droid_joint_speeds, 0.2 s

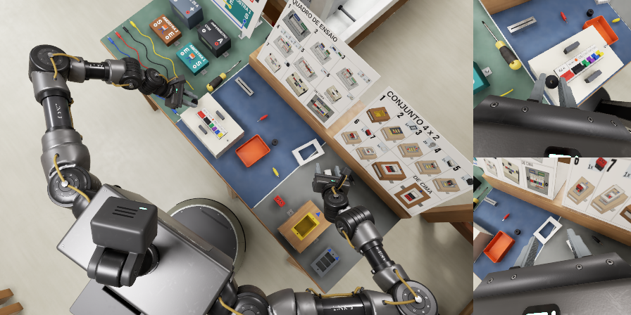R joints 92 59 -119 119 -21 -31 -75, 563 -285 1059, 64 30 -71, 42 -91 0, 58. L joints 84 58 -121 104 -18 2 -110, 529 283 979, 32 -56 -76, -87 -50 0, 25. Torso joints 885. Base. Camera 218 -131 2184, 17 12 -98, 55 -83 0

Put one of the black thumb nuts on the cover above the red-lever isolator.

[0.00, 0.00, 0.00, -0.01, 0.01, 0.01, -0.01, 0.47, -0.04, -0.03, 0.00, -0.05, 0.03, 0.01, -0.02, 0.88, 0.000, 0.000, 0.000, 0.00]
